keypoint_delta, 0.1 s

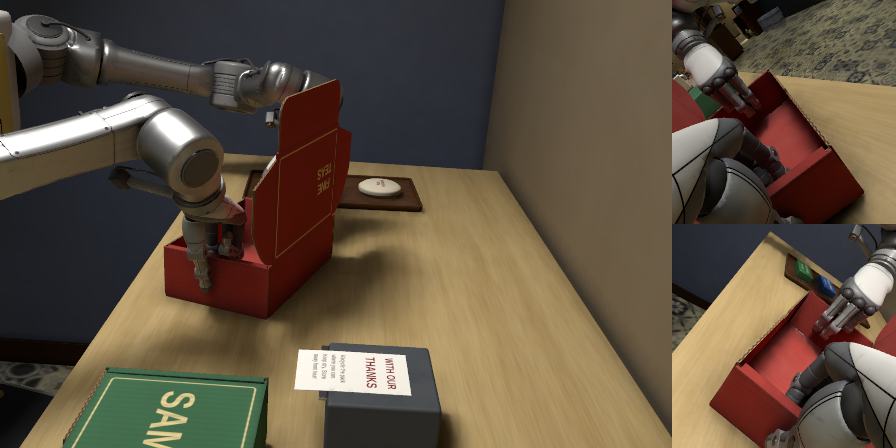R -149 432 919, 0 100 -2, 28 2 96, 3, tips 17 41 134, 22 61 134, 5 60 132, -11 47 60. L -70 434 1140, 0 100 -6, 36 5 93, 14, tips 16 -34 134, 25 -64 135, 7 -63 134, -11 -47 58. Base. Camera 473, 2 35 94, 100 -6 0

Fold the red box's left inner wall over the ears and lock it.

R501502498499500505497500496t505536482i499479490m500483490r500499500 L502521498493500497503503522t501487496i499505498m500505498r500500502 B500500500
